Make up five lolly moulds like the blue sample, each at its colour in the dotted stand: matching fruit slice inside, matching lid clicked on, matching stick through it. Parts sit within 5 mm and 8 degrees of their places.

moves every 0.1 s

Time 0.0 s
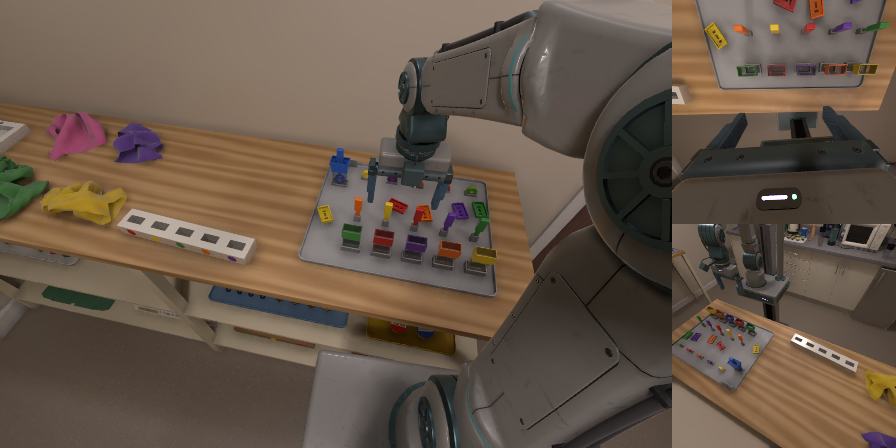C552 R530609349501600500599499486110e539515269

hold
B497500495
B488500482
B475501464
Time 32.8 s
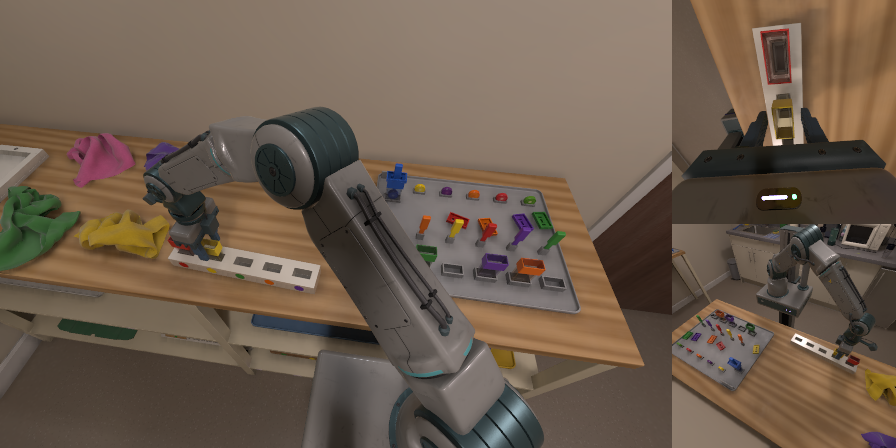C552 R422655353500600500521500598048e489555317

hold
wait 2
R501496500
R500491500
R500483500
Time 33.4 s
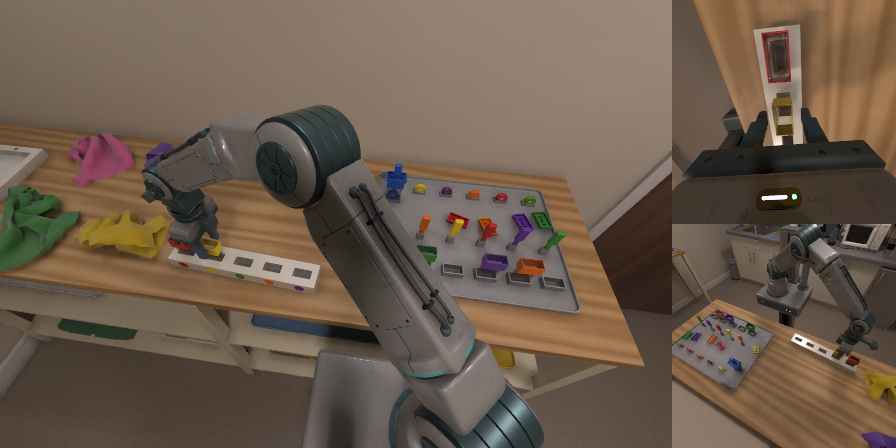C552 R422653353500600500521500598048e490554317

R503478500
R519476499
R538478499
R551483499
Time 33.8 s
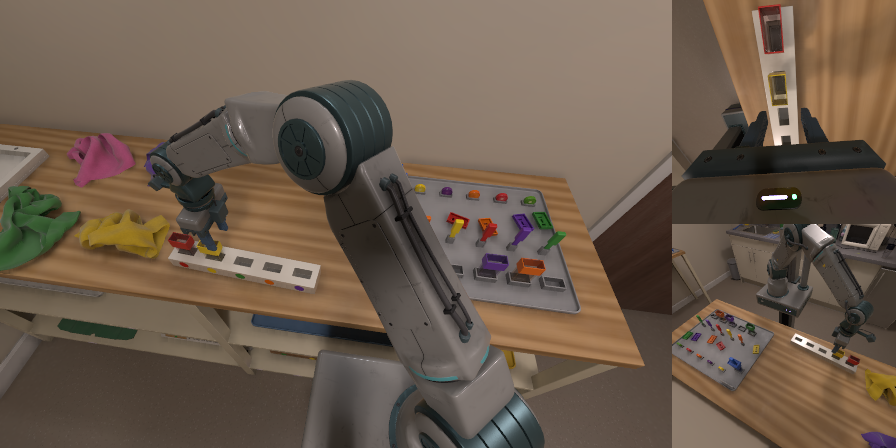C552 R433643353500600500521500598048e497546314

R555489498500499500500
R556493498
R557494498
R557495498499499500500
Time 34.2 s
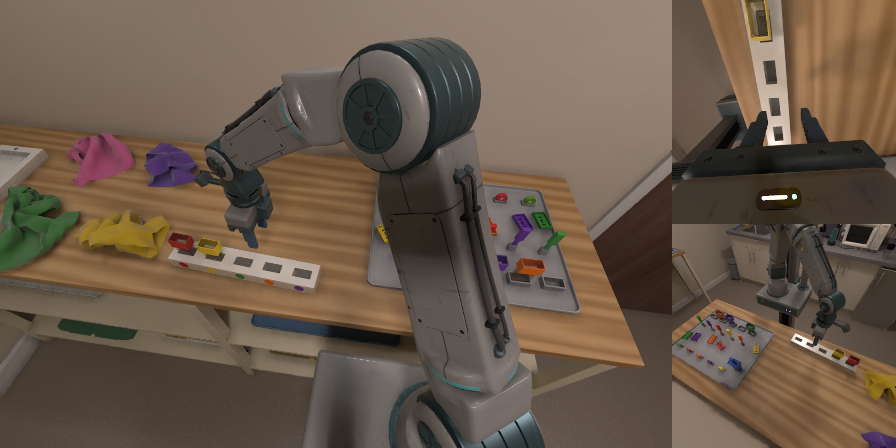C552 R457641352500600500520500598048e513534309

R556496498
R556496498
R557496498500499499500
R557495498
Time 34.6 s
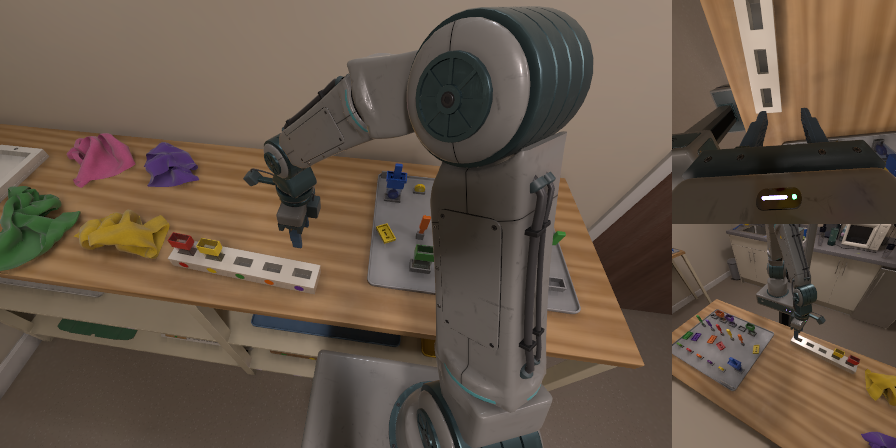C552 R482639351500600500518500598048e526526302

R557495499
R556496499500499500500
R556496498
R557496498
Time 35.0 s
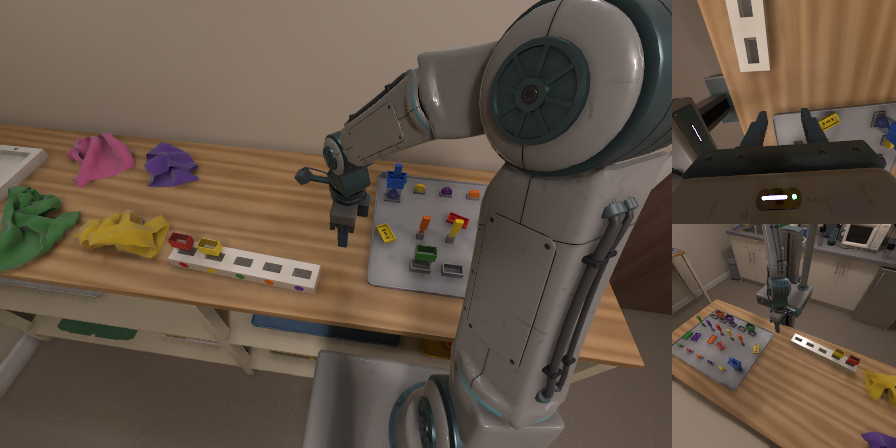C552 R506637350500600500517500599048e537521294

R557496498
R557496498500499500500
R557497498
R556498498500499499500
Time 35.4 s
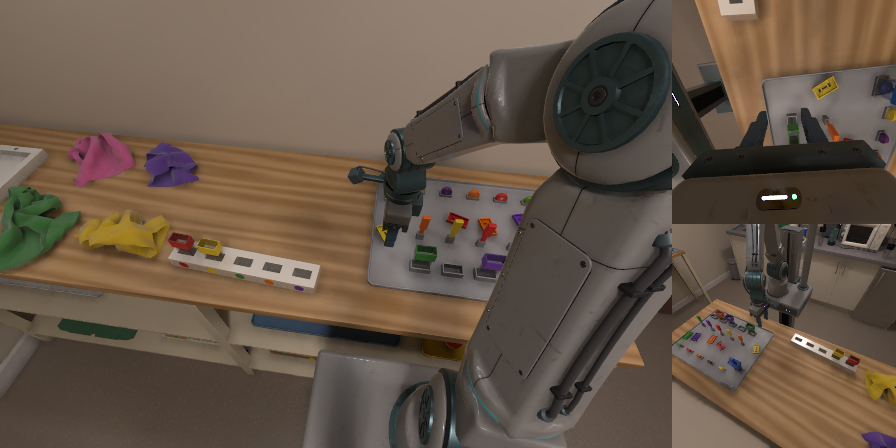C552 R531636349499600500516500599048e544519287

R555501499
R550507499
R541513498
R524518499
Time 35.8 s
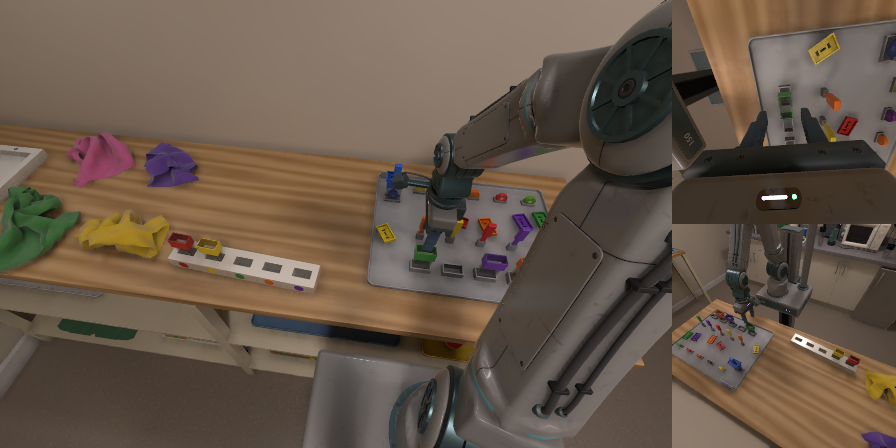C552 R551640349500600500516500599048e549519287

R508519499
R500514500
R499508500
R500503500
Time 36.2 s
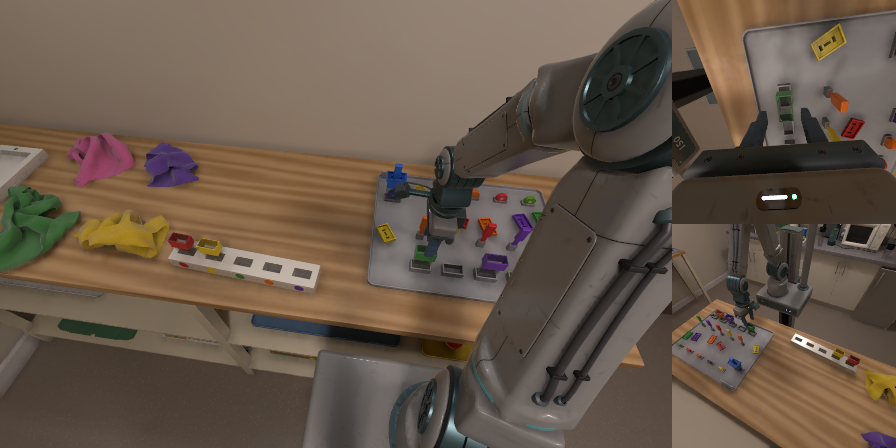C552 R551645349500600500516500599048e552521291

R500501500
hold
hold
R501507500500499500500
R502514501
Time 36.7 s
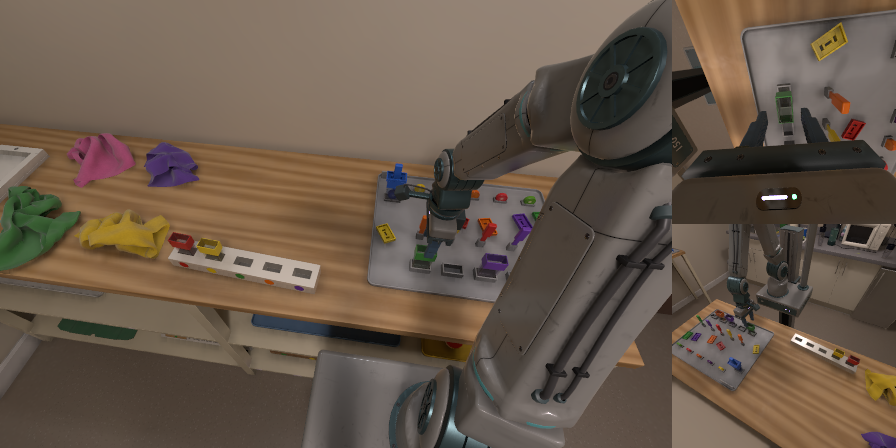C552 R552647349500600500515500599048e552521293

R501521501500499500500
R501524500
R500519499
R500511500
